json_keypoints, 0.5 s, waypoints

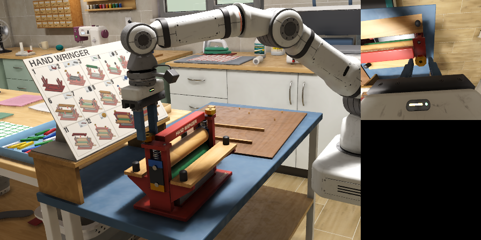R 447 579 218, 0 0 -100, -7 100 0, 39. Base. Camera -148 1259 528, 56 -77 -30, -82 -57 -6
{"arm": {"points": [447.0, 578.8, 338.2, 449.4, 549.4, 218.2, 445.4, 608.2, 218.2]}, "base": [0.0, 0.0, 0.000]}

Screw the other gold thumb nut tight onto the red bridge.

{"arm": {"points": [446.7, 578.6, 338.9, 458.3, 558.4, 218.9, 435.9, 598.9, 218.8]}}
